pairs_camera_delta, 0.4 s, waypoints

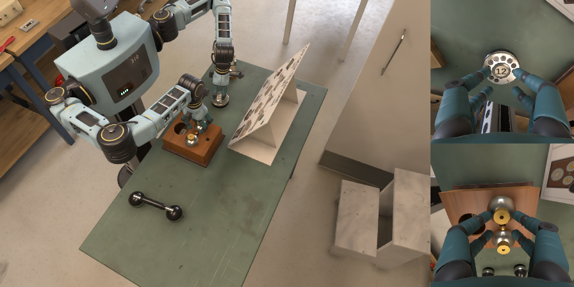R -67 -70 1201, 6 53 85, 87 40 -31, 33, tips 19 -24 131, 19 24 131, -19 24 131, -19 -24 131. L 17 -220 1341, -7 53 85, -5 85 -53, 34, tips 18 25 131, 19 -25 131, -19 -25 131, -19 25 131. Base. Camera 1953, -5 -53 -85

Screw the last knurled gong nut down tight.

R: position x=+19 y=+0 z=+0 rotation rx=-3.0 ry=-31.8 rz=-50.8 grip=-1 thumb thumb_x=+0 thumb_y=+0 thumb_z=+0 index index_x=+0 index_y=+0 index_z=+0 middle middle_x=+0 middle_y=+0 middle_z=+0 ring ring_x=+0 ring_y=+1 ring_z=+0 | L: position x=+0 y=+0 z=+0 thumb thumb_x=+0 thumb_y=+0 thumb_z=+0 index index_x=+0 index_y=+0 index_z=+0 middle middle_x=+0 middle_y=+0 middle_z=+0 ring ring_x=+0 ring_y=+0 ring_z=+0 | base forward=+0 left=+0 turn_left=+0.0
